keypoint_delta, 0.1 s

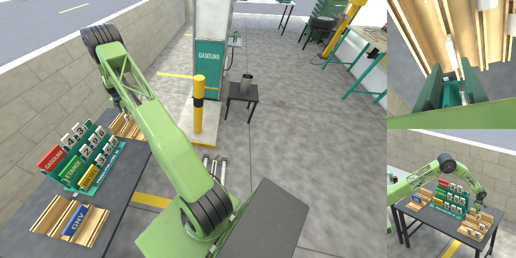R -534 814 879, -1 100 -1, 98 0 -22, 34. Base. Camera 966, 0 75 66, 100 0 0

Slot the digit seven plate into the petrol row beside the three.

R504536505500499501500499501 B500500500
